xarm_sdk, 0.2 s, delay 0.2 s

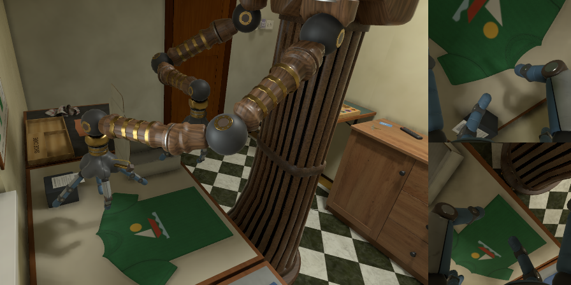R 378 -4 953, 0 -1 -100, -14 99 -1, 69, tips 0 -51 179, 146 0 157, 0 38 180, -146 0 157. L 751 108 901, 0 0 -100, -14 99 0, 68, tips 0 51 179, 146 0 158, 0 -37 179, -146 0 158. Base. Camera 759 968 1568, -38 -80 -47, -92 38 9
right.set_servo_cartesian([378.3, -4.1, 953.2, -179.7, 0.0, -171.7])
right.set_gripper_position(301)
right.move_thumb(0.0, -50.6, 179.3)
right.move_index(146.3, 0.0, 157.1)
right.move_middle(0.0, 38.3, 179.5)
right.move_ring(-146.3, 0.0, 157.1)
left.set_servo_cartesian([750.5, 108.5, 901.2, 179.8, -0.2, -172.0])
left.set_gripper_position(298)
left.move_thumb(0.0, 50.6, 179.3)
left.move_index(146.0, 0.0, 157.6)
left.move_middle(0.0, -37.4, 179.4)
left.move_ring(-146.0, 0.0, 157.6)
base.move(0.0, 0.0, 0.0)

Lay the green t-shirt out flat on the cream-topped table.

right.set_servo_cartesian([377.6, 11.0, 931.3, -179.9, 0.1, -171.7])
right.set_gripper_position(206)
right.move_thumb(0.0, -34.7, 178.7)
right.move_index(145.5, 0.0, 157.0)
right.move_middle(0.0, 33.8, 178.8)
right.move_ring(-145.5, 0.0, 156.9)
left.set_servo_cartesian([751.7, 103.0, 884.9, 179.8, -0.2, -172.2])
left.set_gripper_position(210)
left.move_thumb(0.0, 40.6, 178.1)
left.move_index(145.2, 0.0, 157.8)
left.move_middle(0.0, -29.3, 177.3)
left.move_ring(-145.2, 0.0, 157.8)
base.move(-0.1, -0.1, 0.0)
